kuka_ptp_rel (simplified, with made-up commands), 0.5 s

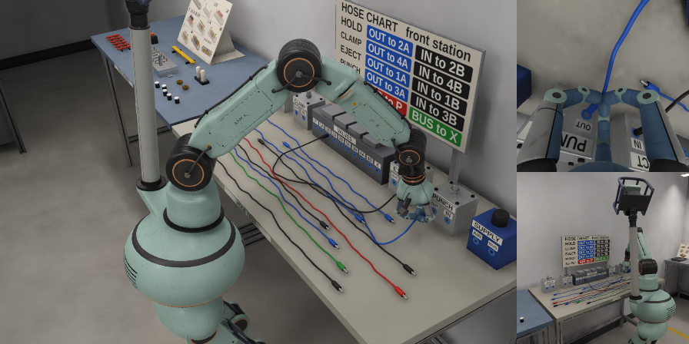R joints 33 37 93 18 35 -136, 497 -295 42, 22 0 -98, 0 100 0, 0, tips 0 -10 134, 7 4 133, -4 4 133. Torso joints 291. Base. Camera -385 -1133 1004, 36 75 -56, 88 -48 -7

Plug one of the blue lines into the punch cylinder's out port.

PTP_REL {A1 -0.64, A2 1.27, A3 -2.28, A4 -0.73, A5 0.84, A6 1.37}
GRIP(6.6)
SET_thumb({thumb_x 0.0, thumb_y -2.3, thumb_z 3.1})
SET_index({index_x 4.0, index_y 2.0, index_z 4.1})
SET_middle({middle_x -3.9, middle_y 2.0, middle_z 5.0})
